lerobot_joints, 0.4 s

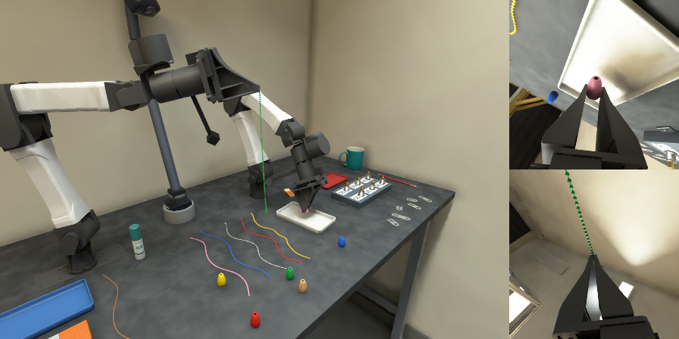R joints 51 -13 103 -11 92 2, 347 48 430, 65 74 20, -76 65 5, 3. L joints -8 -25 145 31 83 18, 292 297 41, 49 -5 -87, -35 90 -25, 19. Camera 786 -318 476, -72 60 -36, 64 76 -2
{"right_j1.pos": 51.1, "right_j2.pos": -13.3, "right_j3.pos": 102.9, "right_j4.pos": -11.2, "right_j5.pos": 92.3, "right_j6.pos": 2.3, "right_grip.pos": 3, "left_j1.pos": -7.8, "left_j2.pos": -25.1, "left_j3.pos": 145.4, "left_j4.pos": 31.0, "left_j5.pos": 83.1, "left_j6.pos": 18.4, "left_grip.pos": 25}

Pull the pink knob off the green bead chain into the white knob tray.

{"right_j1.pos": 51.1, "right_j2.pos": -13.3, "right_j3.pos": 102.9, "right_j4.pos": -11.2, "right_j5.pos": 92.3, "right_j6.pos": 2.3, "right_grip.pos": 2, "left_j1.pos": -7.8, "left_j2.pos": -22.8, "left_j3.pos": 148.6, "left_j4.pos": 26.7, "left_j5.pos": 83.2, "left_j6.pos": 18.6, "left_grip.pos": 23}
